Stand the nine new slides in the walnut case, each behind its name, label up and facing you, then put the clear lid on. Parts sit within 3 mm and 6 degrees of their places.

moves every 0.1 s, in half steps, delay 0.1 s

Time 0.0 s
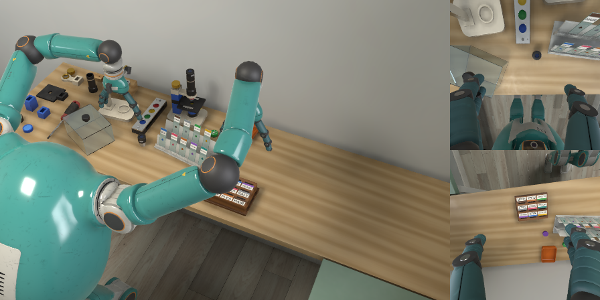C547 R518763513501600501412500547126t500425646i512574647m488574647e500723442 L415787568499600500588500453126t500575645i512426647m488426647e346743590

hold
B500499500
B500496499
B500492497
B500489496
B500485495
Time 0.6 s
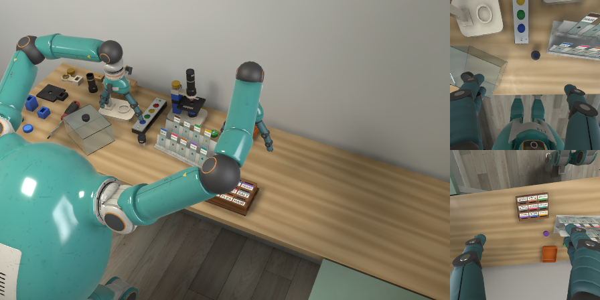C547 R520763512501600501412500547126t500425646i512574647m488574647e501723441 L417787567499600500588500452126t500575645i512426647m488426647e347743590

B500481494
B500478493
B500475492
B500472491
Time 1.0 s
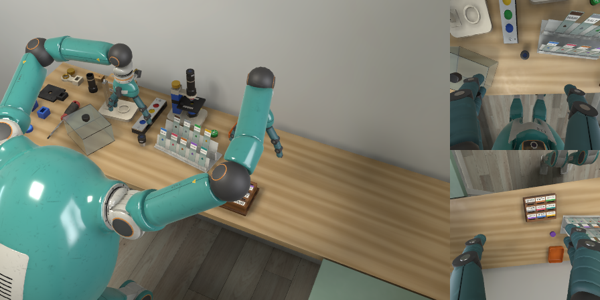C547 R527763505501600501413500549126t500425646i512574647m488574647e507723435 L425787563499600500587500451126t500575645i512426647m488426647e356743586

B500469490
B499467489
B499465488
B500464488
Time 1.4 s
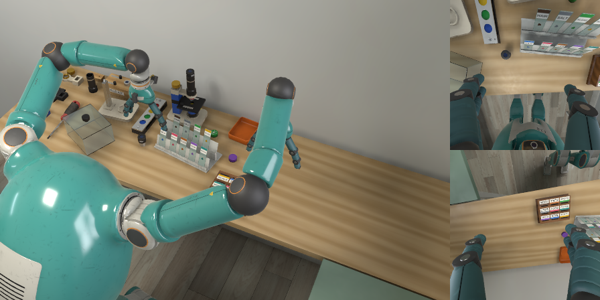C547 R540763495501600501414500551126t500425646i512574647m488574647e517723425 L440787555499600500586500448126t500575645i512426647m488426647e371743581

B500463488
B500461488
B499461487
B499461487
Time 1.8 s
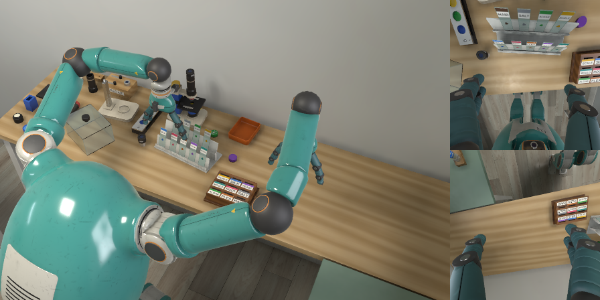C547 R555763481501600501416500555126t500425646i512574647m488574647e530723412 L457787545499600500584500445126t500575645i512426647m488426647e389743573

B499461487
B500461488
B500462488
B500464488
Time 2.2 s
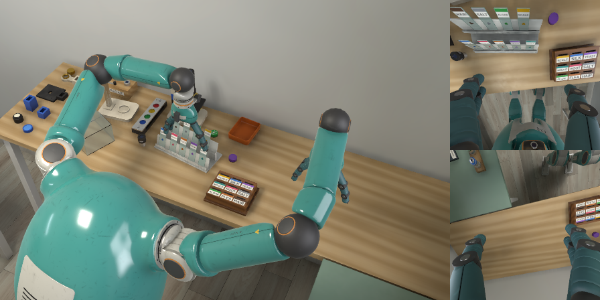C547 R570763465501600501418500558126t500425646i512574647m488574647e542723398 L474787533499600500581500442126t500575645i512426647m488426647e408743564

B500466489
B500468490
B499470490
B499473491
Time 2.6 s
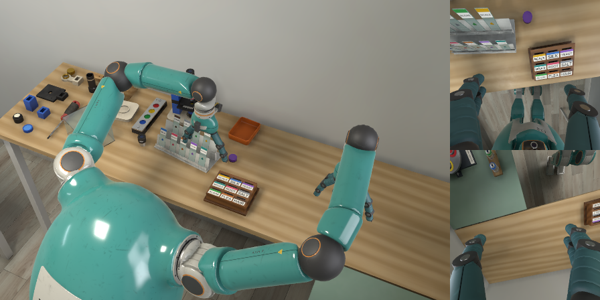C547 R583763452501600501420500560126t500425646i512574647m488574647e553723385 L490787523499600500579501439126t500575645i512426647m488426647e424743556

B500476492
B500479493
B500482494
B500486495
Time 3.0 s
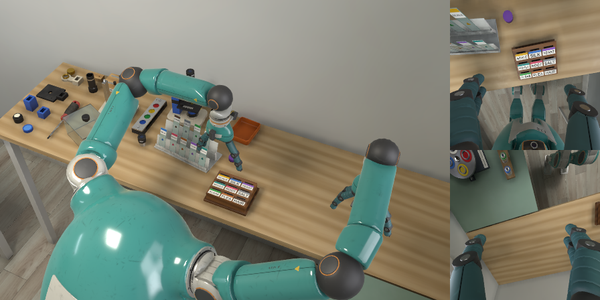C547 R592763441501600501422500562126t500425646i512574647m488574647e560723375 L500787514499600500578501437126t500575645i512426647m488426647e436743549

B500490497
B500494498
hold
hold
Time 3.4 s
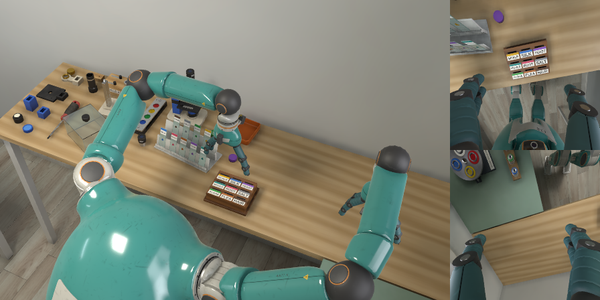C547 R596763437501600501423500563126t500425646i512574647m488574647e563723371 L505787511499600500577501437126t500575645i512426647m488426647e441743546

hold
L491502515500490500500t500492500i500508500m500508500
L482502527500480500500t500488500i500512500m500512500
L473504542500472500500t500489500i500511500m500511500
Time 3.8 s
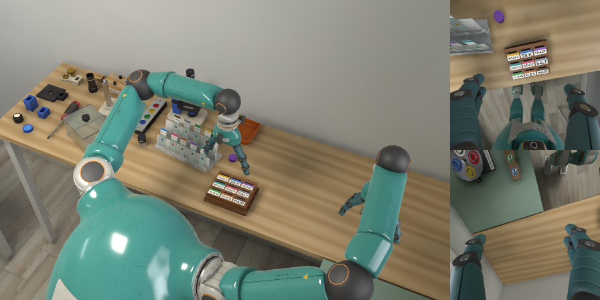C547 R595763437501600501423500563126t500425646i512574647m488574647e563723371 L504787512499600500579501438126t500574646i512428647m488428647e440743547

L467504550500466500500t500491500i500511500m500511500
L466506552500462500500t500493500i500511500m500511500
L466506552500462500500t500494500i500511500m500511500
L466506552500462500500t500494500i500511500m500511500
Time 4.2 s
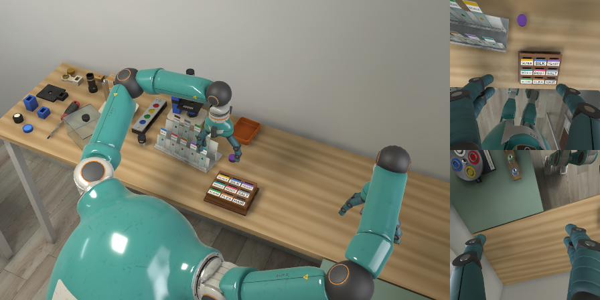C547 R595763437501600501423500563126t500425646i512574647m488574647e563723371 L498788522500600500591500459100t500560646i512443647m488443647e430744550

L466506552500464500500t500494500i500511500m500511500
L466506552500464500500t500493500i500511500m500511500
L468504552500464500500t500492500i500511500m500511500
L468504552500462502500t500491500i500512500m500512500e456498501
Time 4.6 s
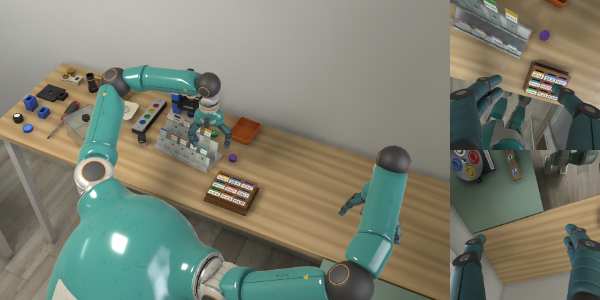C547 R595763437501600501423500563126t500425646i512574647m488574647e563723371 L490790533500600500599500486080t500553646i512456647m488456647e419745551

L466506552500462502500t500491500i500512500m500512500e458496499
L466504552500464500500t500491500i500512500m500512500
L466504552500464500500t500491500i500506500m500506500
L468506552500464500500t500489500i500506500m500506500
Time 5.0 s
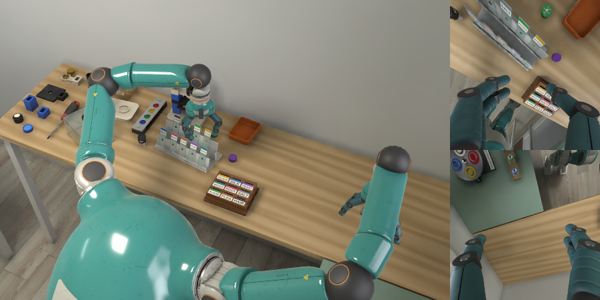C547 R595763437501600501423500563126t500425646i512574647m488574647e563723371 L483791544500600499599500513056t500542646i512469647m488469647e410745551

L468506552502462500500t500488500
L466504552502462500500t500497499i500504499m500504499
L466504554500464500500t500487496i500511497m500511497
L466506552500464500500t500497499i500502499m500502499
